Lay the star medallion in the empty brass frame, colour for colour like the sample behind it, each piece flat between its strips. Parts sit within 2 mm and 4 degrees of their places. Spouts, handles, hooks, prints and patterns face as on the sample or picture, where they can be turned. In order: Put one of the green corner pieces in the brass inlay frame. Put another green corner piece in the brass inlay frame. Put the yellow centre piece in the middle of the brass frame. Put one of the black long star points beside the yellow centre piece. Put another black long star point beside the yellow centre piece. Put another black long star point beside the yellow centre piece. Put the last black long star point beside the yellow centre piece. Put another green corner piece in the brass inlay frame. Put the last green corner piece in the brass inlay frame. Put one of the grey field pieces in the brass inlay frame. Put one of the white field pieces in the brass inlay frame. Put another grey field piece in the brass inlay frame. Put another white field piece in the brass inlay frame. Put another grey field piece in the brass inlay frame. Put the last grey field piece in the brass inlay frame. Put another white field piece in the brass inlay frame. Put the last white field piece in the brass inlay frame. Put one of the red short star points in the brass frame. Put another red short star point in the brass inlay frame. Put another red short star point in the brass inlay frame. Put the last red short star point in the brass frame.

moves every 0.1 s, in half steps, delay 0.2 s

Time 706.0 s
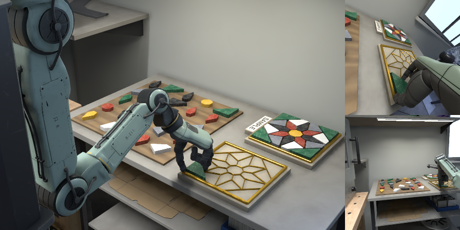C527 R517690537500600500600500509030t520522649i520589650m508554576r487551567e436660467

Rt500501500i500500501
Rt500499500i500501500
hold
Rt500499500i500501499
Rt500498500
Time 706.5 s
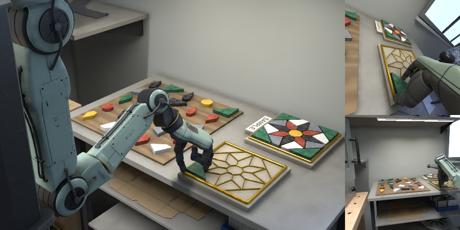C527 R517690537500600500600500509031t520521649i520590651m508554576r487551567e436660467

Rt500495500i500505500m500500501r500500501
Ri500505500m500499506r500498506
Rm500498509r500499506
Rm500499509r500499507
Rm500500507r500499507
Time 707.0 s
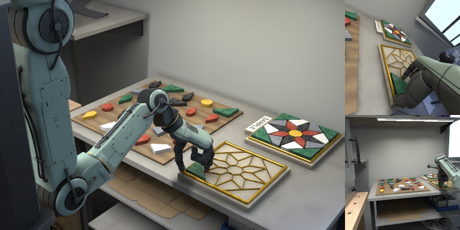C527 R517690537500600500600500509038t519517649i520595650m508552582r487549572e436660467

hold
R500494500
R500486500m500500501
R500480500r500500501
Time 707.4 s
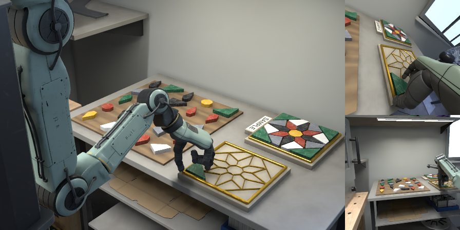C527 R517690537500600500600500509039t520516649i520596650m508552588r487548579e436660467

R500474500
R500470500
R500466500
R500472500
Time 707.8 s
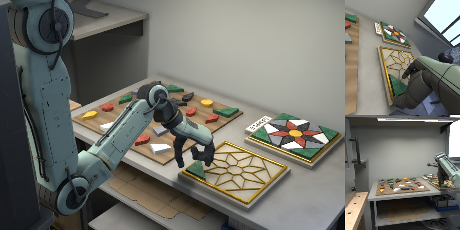C527 R517685537500600500600500509039t520516649i520596650m508552589r487548580e437660469

hold
hold
hold
B503500500
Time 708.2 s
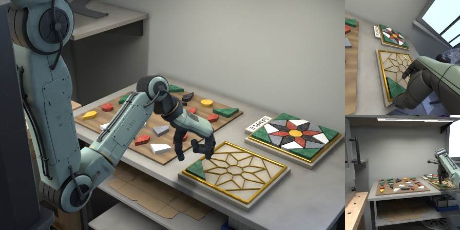C527 R517680537500600500600500509039t520516649i520596650m508552589r487548580e438660470

B513500500
B526500500
B538500500
B546500500
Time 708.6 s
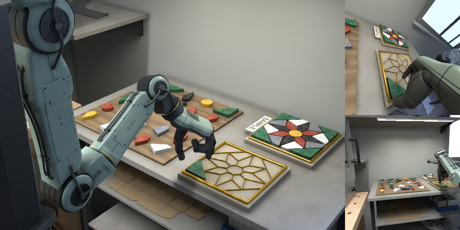C527 R519680539500600500600500509039t520516649i520596650m508552589r487548580e440660475

B550500500
B550500500
B546500500
B539500500
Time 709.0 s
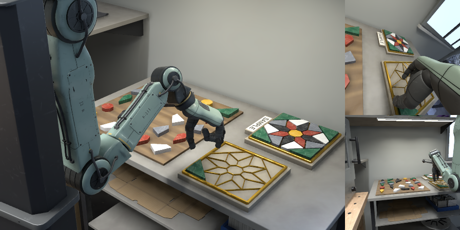C527 R529681558500600500600500509039t520516649i520596650m508552589r487548580e451660494

B529500500
B516500500
hold
hold
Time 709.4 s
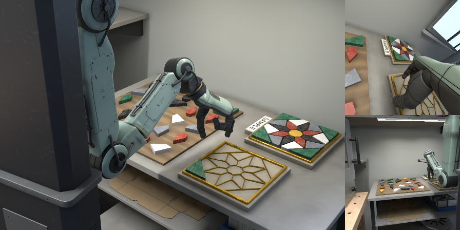C527 R536681573500600499600500509039t520516649i520596650m508552589r487548580e457660506

hold
hold
hold
hold
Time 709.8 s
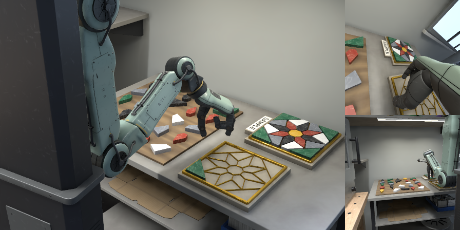C527 R536680572500600500600500509039t520516649i520596650m508552589r487548580e457660505

hold
hold
R500496500t500498500i500502500
R500494502
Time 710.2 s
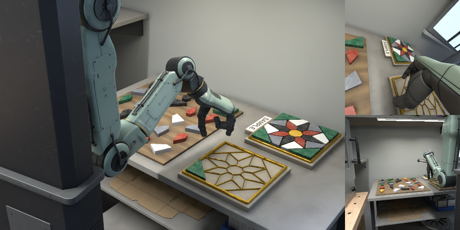C527 R536680572500600500600500509039t520516649i520596650m508552589r487548580e457660505

R499490506500498500500i500502500
R495486513500494500500
R488486532500488500500
R482490554500480500500
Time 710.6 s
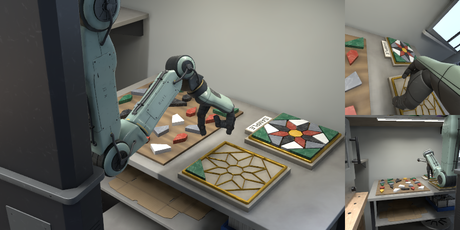C527 R536678574500600500599500511041t520514649i520598650m508552589r487548580e458660506

R478494575500472500500
R473498589500466500500
R470498592500464500500
R470498592502464500500
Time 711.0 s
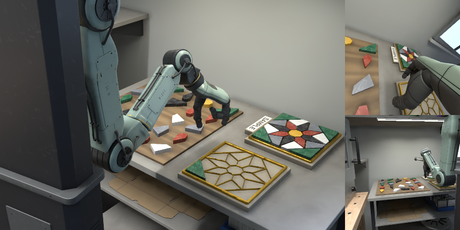C527 R531677589500600499595500531041t520514649i520598650m508552589r487548580e461659512

R470500594502462500500
R470500594502462500500
R470500594502464500500
R472500594502464500500
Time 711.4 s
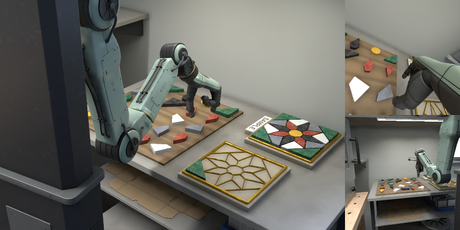C527 R524677610501600499583500556041t520514649i520598650m508552589r487548580e464657522

R472498594502464500500
R470498592502464500500
R470500592502464500500
R470500592502464500500
